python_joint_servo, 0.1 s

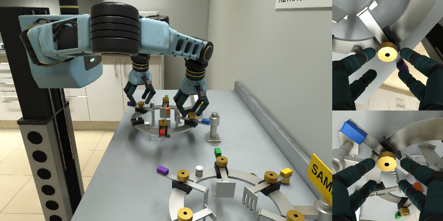R joints 104 40 -111 99 -70 67 38, 470 -109 136, -6 23 -97, -97 -25 0, 34, tips 19 -25 131, 19 25 131, -19 25 131, -19 -25 131. L joints 94 10 -98 114 -80 92 -49, 278 0 135, -11 21 -97, -89 -45 0, 33, tips 19 25 131, 19 -25 131, -19 -25 131, -19 24 131. Torso joints 706. Base. Camera 408 -861 452, -3 92 -39, 100 3 0
right.servo_j([1.812, 0.692, -1.943, 1.732, -1.223, 1.174, 0.669])
right.gripper.move(0.034)
right.move_thumb(0.019, -0.025, 0.131)
right.move_index(0.019, 0.025, 0.131)
right.move_middle(-0.019, 0.025, 0.131)
right.move_ring(-0.019, -0.025, 0.131)
left.servo_j([1.649, 0.166, -1.705, 1.990, -1.394, 1.609, -0.862])
left.gripper.move(0.033)
left.move_thumb(0.019, 0.025, 0.131)
left.move_index(0.019, -0.025, 0.131)
left.move_middle(-0.019, -0.025, 0.131)
left.move_ring(-0.019, 0.024, 0.131)
torso.move(0.706)
base.move(0.000, 0.000, 0.000)

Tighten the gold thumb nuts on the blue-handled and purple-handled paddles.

right.servo_j([1.763, 0.634, -1.890, 1.636, -1.180, 1.327, 0.108])
right.move_thumb(0.019, -0.025, 0.132)
right.move_ring(-0.019, -0.024, 0.131)
left.servo_j([1.650, 0.235, -1.709, 1.998, -1.320, 1.496, -0.293])
left.move_index(0.019, -0.025, 0.132)
left.move_ring(-0.019, 0.025, 0.131)
